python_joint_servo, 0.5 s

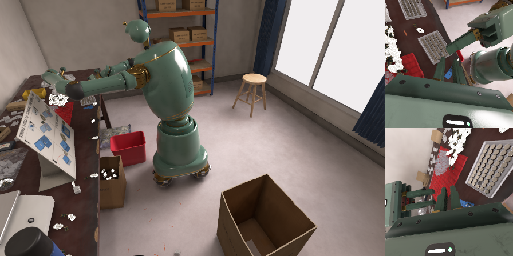R joints 92 3 -82 100 43 -81 -37, 601 161 836, 71 50 -49, 0 -70 -71, 9. L joints 115 56 -94 87 -70 82 -91, 603 214 859, -2 -70 -71, -100 1 1, 18. Torso joints 123. Base. Camera -431 1236 1450, 20 -78 -59, -97 -24 0
right.servo_j([1.604, 0.054, -1.434, 1.741, 0.745, -1.416, -0.648])
right.gripper.move(0.009)
left.servo_j([2.002, 0.978, -1.641, 1.523, -1.228, 1.427, -1.588])
left.gripper.move(0.018)
torso.move(0.123)
base.move(0.000, 0.000, 0.000)

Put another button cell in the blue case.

right.servo_j([1.609, 0.055, -1.429, 1.742, 0.754, -1.421, -0.650])
right.gripper.move(0.013)
left.servo_j([1.997, 0.976, -1.640, 1.527, -1.228, 1.418, -1.583])
